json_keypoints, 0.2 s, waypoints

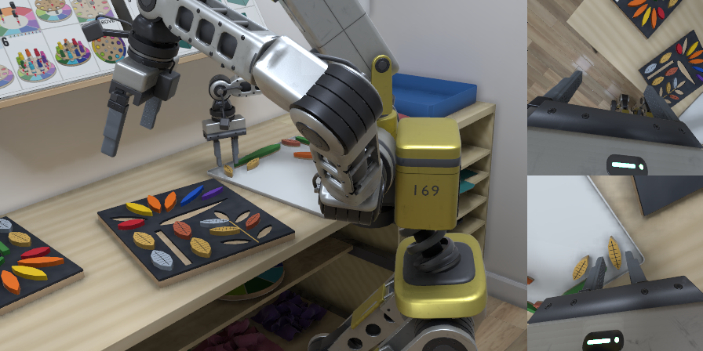R 464 -425 45, 0 0 -100, 84 54 0, 36. L 365 319 386, 40 -2 -91, -5 -100 0, 110. Base. Camera -46 1120 668, 24 -89 -38, -97 -23 -7
{"right": {"points": [463.9, -425.1, 165.5, 440.2, -440.1, 45.4, 487.8, -409.7, 45.5]}, "left": {"points": [316.0, 322.3, 495.6, 361.1, 254.5, 386.0, 368.1, 384.3, 385.7]}, "base": [0.0, 0.0, 0.000]}

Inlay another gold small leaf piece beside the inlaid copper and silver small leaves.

{"right": {"points": [463.9, -424.9, 161.9, 440.2, -439.9, 41.9, 487.7, -409.6, 41.9]}, "left": {"points": [315.5, 321.9, 495.6, 360.3, 254.0, 386.0, 367.3, 383.9, 385.6]}, "base": [0.7, 0.0, 0.000]}
